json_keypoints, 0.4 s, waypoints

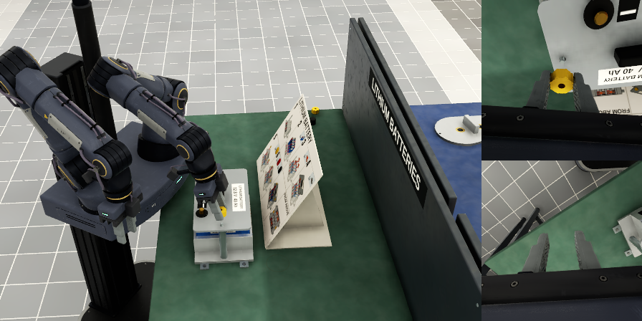R 304 -341 1095, 0 0 -100, -4 100 0, 33. L 434 -112 1033, 25 7 -97, -27 96 1, 29. Base. Camera 1061 -1100 2071, -40 70 -60, 88 47 -3
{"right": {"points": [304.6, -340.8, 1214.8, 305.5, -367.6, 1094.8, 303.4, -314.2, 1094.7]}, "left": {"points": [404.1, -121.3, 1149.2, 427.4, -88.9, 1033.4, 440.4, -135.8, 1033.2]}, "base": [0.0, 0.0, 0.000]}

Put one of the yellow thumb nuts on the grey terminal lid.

{"right": {"points": [304.4, -340.8, 1214.8, 305.3, -367.7, 1094.8, 303.2, -314.3, 1094.7]}, "left": {"points": [404.7, -121.1, 1133.9, 431.9, -102.3, 1018.1, 437.3, -121.9, 1018.0]}, "base": [0.1, 0.1, 0.000]}
